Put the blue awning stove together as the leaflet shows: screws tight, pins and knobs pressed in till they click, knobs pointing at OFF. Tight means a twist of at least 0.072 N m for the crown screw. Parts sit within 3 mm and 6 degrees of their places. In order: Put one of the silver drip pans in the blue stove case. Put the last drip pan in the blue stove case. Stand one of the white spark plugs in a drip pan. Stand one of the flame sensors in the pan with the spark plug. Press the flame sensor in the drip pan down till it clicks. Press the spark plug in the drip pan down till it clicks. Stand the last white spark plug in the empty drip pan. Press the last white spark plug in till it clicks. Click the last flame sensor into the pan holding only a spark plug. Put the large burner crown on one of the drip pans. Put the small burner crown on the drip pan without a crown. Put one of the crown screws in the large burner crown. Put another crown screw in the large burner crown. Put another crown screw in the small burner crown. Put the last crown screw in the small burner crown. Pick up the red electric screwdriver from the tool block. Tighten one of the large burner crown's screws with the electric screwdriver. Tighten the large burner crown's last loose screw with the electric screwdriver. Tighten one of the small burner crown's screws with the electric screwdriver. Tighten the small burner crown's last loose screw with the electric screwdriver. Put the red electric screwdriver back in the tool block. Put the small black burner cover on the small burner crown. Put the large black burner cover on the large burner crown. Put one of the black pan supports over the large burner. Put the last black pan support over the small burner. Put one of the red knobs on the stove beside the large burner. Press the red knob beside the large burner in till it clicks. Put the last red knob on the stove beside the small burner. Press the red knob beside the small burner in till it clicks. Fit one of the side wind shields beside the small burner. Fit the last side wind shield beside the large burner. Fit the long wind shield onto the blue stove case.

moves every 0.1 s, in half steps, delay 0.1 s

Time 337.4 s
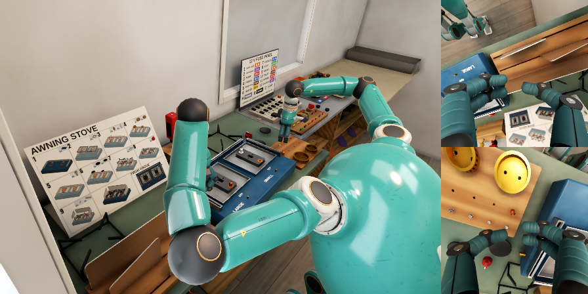C533 R572660515500600500468500405020t500481630i512518631m488518631e647602526 L483629392500600500409500458020t500519629i512482631m488482631e490599323

R500498500
R500490500
R500484500
R500488500
hold
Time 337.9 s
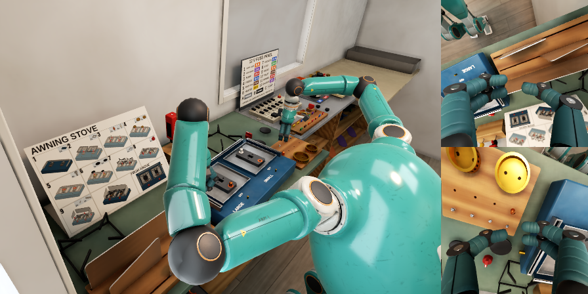C533 R572658515500600500468500405020t500481630i512518631m488518631e647601526 L483629392500600500409500458020t500519629i512482631m488482631e490599323

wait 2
Rt500498502i500502502m500502502
Rt500486511i500513511m500513511
Rt500468517i500534517m500534517
Rt500454514i500543514m500543514
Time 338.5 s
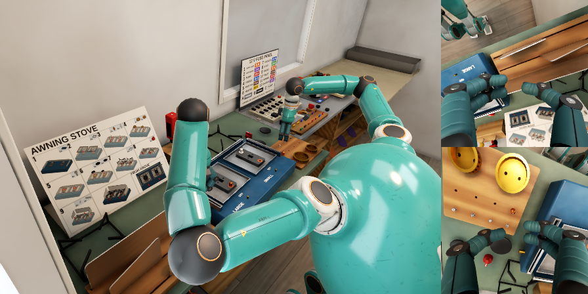C533 R572658515500600500468500405034t500474636i512525638m488525638e647601526 L483629392500600500409500458020t500519629i512482631m488482631e490599323

Rt500461507i500538506m500538506
Rt500475500
Rt500487498i500514498m500514498
Rt500494498
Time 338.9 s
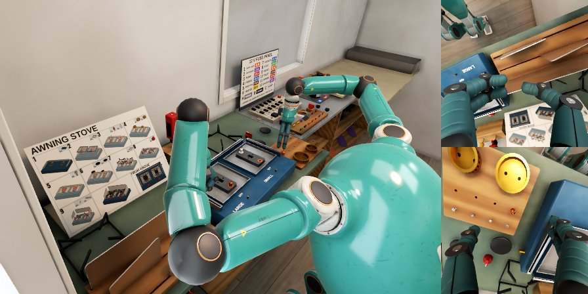C533 R572658515500600500468500405122t500429647i512568648m488568648e647601526 L483629392500600500409500458020t500519629i512482631m488482631e490599323

hold
R500486500t500508499i500492499m500492499
R500460500500502500500t500512500i500489500m500488500
R500432500t500511499i500489499
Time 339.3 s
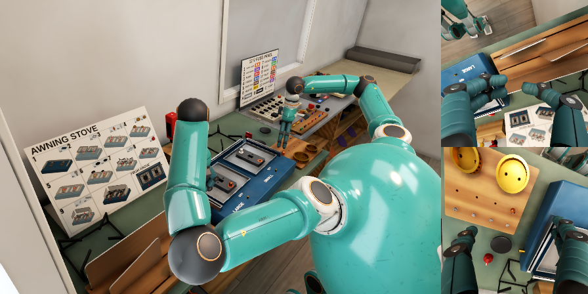C533 R572656515500600500468500405121t500430646i512568647m488568647e647601526 L483629392500600500409500458020t500519629i512482631m488482631e490599323

R500410500500502500500t500509499i500490499m500490499e496460490
R500396500t500507500i500489500m500490500
R500394498500502500500t500506500i500488500m500489500
R500396498498504500500t500506500i500488500m500488500
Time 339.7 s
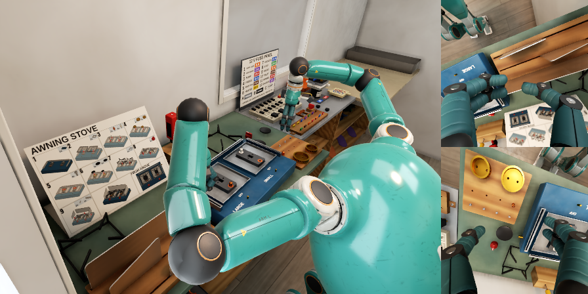C533 R572635515500600500467500406096t500442645i512555647m488555647e647593524 L483629392500600500409500458020t500519629i512482631m488482631e490598323

R500392500t500507500i500488500m500489500e482456484
R498392500500502500500t500507500i500488500m500489500e484442476
R500392498500502500500t500508500i500488500m500488500e486434470
R502394500500502500500t500509500i500488500m500488500e482440470
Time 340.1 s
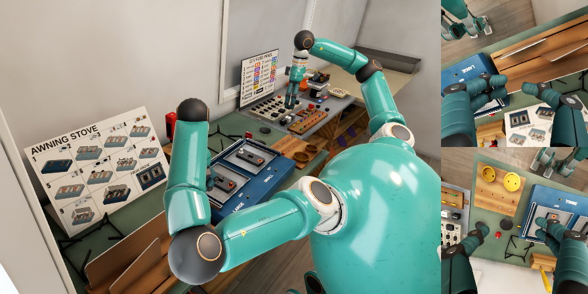C533 R572612515500600500464500407075t500449646i512541647m488542647e643583521 L483629392500600500409500458020t500519629i512482631m488482631e490599323

R502394500500502500500t500509500i500488500m500488500e480440466
R500402502500504500500t500509500i500488500m500488500e484430456
R500414500t500511500i500488500m500487500e492426446
Rt500512500i500488500m500487500e500454464
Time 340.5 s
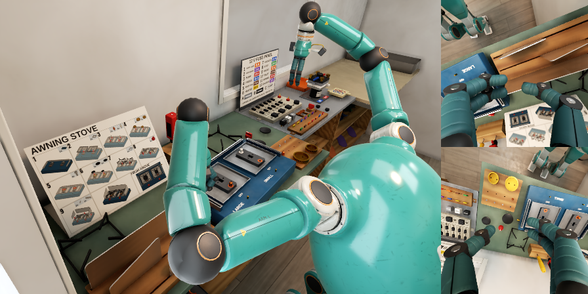C533 R572590515500600499462500407051t500460646i512527647m488528647e639569513 L483629392500600500409500458020t500519629i512482631m488482631e490599323

R502520500502502500500t500512500i500495500m500494500
R500570504t500512500i500495500m500495500
R500596504500502500500t500512500
R500604500500504500500t500504499i500495499m500494499
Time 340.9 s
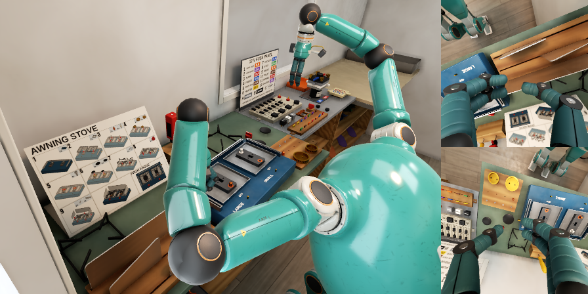C533 R573596515501600500461501408027t500474646i512519647m488519647e642565510 L483629392500600500409500458020t500519629i512482631m488482631e490599323

R500608498t500514495i500487496m500487496
R498606500500502500500t500503499i500498499m500498499e520530518
R500606500500502500500t500511497i500494498m500494498
R500608500500504500500t500497503i500507502m500507502
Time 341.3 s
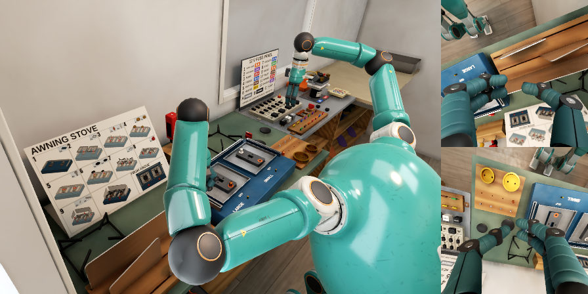C533 R573619515501600501459501409010t500484643i512511645m488511645e647573515 L483629392500600500409500458020t500519629i512482631m488482631e490599323

R500606502t500497502
R500606502500502500500
R500608500500502500500e500528514
R500604500500502500500m500501500
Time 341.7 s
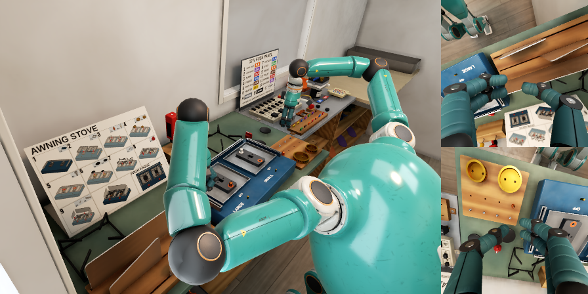C533 R573643515501600500458501409017t500482645i512516646m488517647e648581519 L483629392500600500409500458020t500519629i512482631m488482631e490599323

R500600502500502500500
R502590502500502500500
R502570500
R500544500502502502500
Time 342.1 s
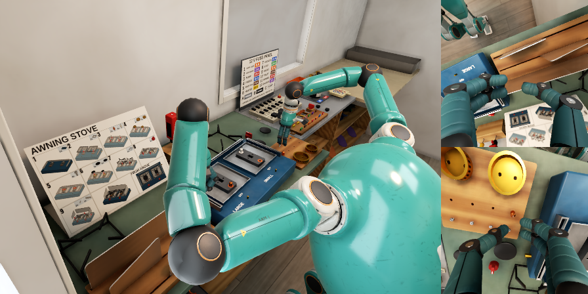C533 R573664515501600500456500410018t500482645i512517647m488517647e646587522 L483629392500600500409500458020t500519629i512482631m488482631e490599323

R500518500
R500504500500500500500
R500498500
hold
hold
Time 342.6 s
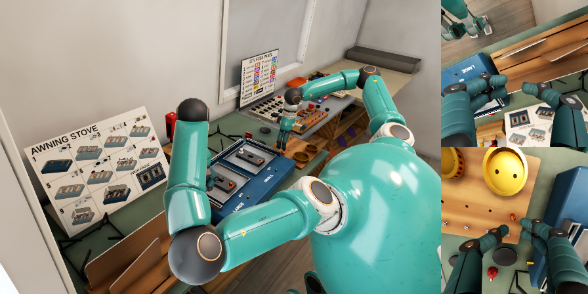C533 R573668514500600500456500410018t500482645i512517647m488517647e646590523 L483629392500600500409500458020t500519629i512482631m488482631e490599323

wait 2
R502518502
R504534502500498500500
R504538502e496510504
R502532502e492506502
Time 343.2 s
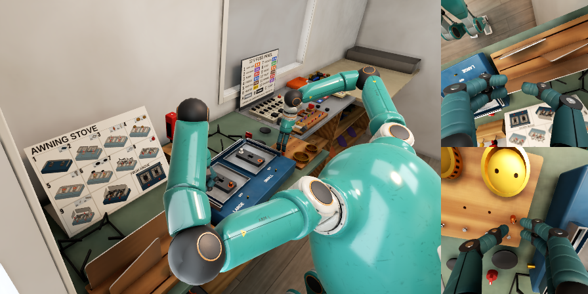C533 R573672515500600500456500410018t500482645i512517647m488517647e645591524 L483629392500600500409500458020t500519629i512482631m488482631e490599323

R500518500
R500506500
hold
hold
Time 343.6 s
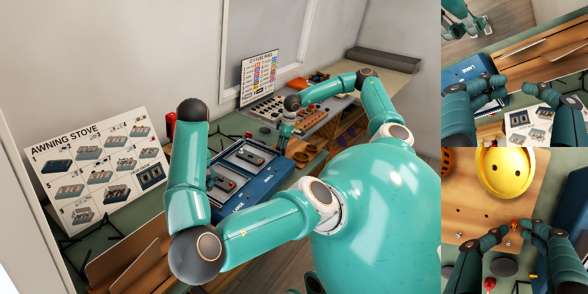C533 R573676515500600500457500410018t500482645i512517647m488517647e644592524 L483629392500600500409500458020t500519629i512482631m488482631e490599323

Rt500504500i500495500m500495500
hold
Rt500505500i500495500m500495500
Rt500505500i500495500m500495500
Rt500504500i500495500m500495500
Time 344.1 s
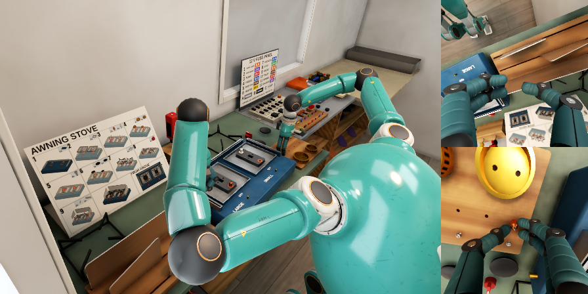C533 R574676515500600500457500410010t500486645i512513647m488513647e644592524 L483629392500600500409500458020t500519629i512482631m488482631e490599323

Rt500499500i500495500m500495500
Rt500499500i500500499m500495500
Rt500502499i500498499m500499499
Rt500507498i500497499m500498499
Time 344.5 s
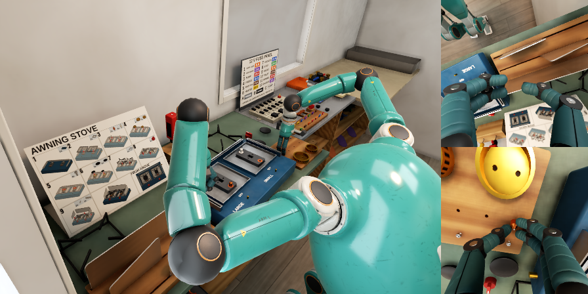C533 R574676515500600500457500410006t500486646i512510647m488508647e644592524 L483629392500600500409500458020t500519629i512482631m488482631e490599323

Ri500496499
Ri500495498m500499499
Rt500504499
hold
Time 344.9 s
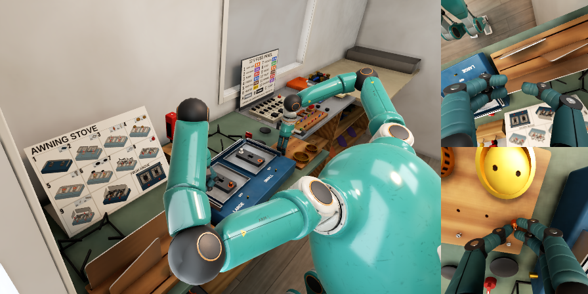C533 R574676515500600500457500410003t500489645i512511647m488506646e644592524 L483629392500600500409500458020t500519629i512482631m488482631e490599323

hold
R500488500
R500478500
R500482500
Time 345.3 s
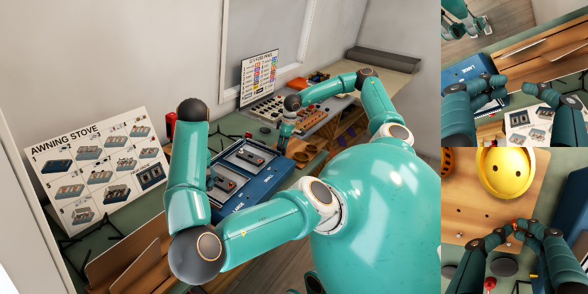C533 R574675515500600500457500410002t500489646i512511647m488505645e645592524 L483629392500600500409500458020t500519629i512482631m488482631e490599323

hold
hold
R498500500
R500496500t500505498i500493498m500499500
R500476498t500512494i500487495m500493497
